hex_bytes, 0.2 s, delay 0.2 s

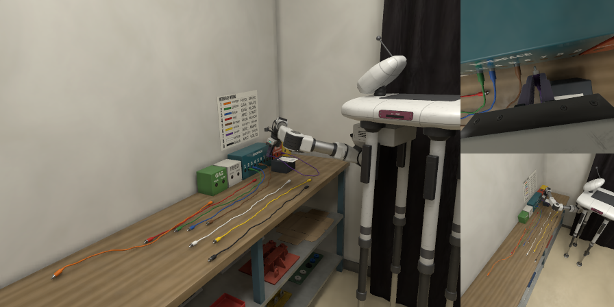R 207 556 2003, -34 91 24, 57 0 82, 13. Base. Camera 668, -2 26 97, 100 7 0

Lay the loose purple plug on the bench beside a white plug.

7C58178AE800800800FFF7FD7FD801
